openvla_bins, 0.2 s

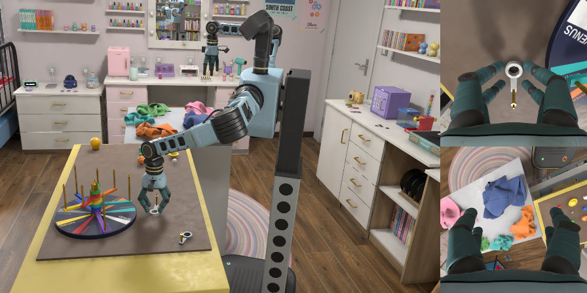R -48 -398 2136, -5 93 36, -22 34 -92, 112, tips 19 -66 131, 19 66 131, -19 66 131, -19 -66 131. L -232 212 1439, -5 93 36, -100 -5 -1, 28, tips 19 22 131, 19 -22 131, -19 -22 131, -19 23 132. Base. Camera 766, 5 -93 -36

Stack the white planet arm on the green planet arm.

128 128 128 128 128 128 255 128 128 128 128 128 128 128 128 128 128 128 128 127 136 131 128 128 128 65 128 128 128 128 128 128 128 128 128 128 128 128 128 128 128
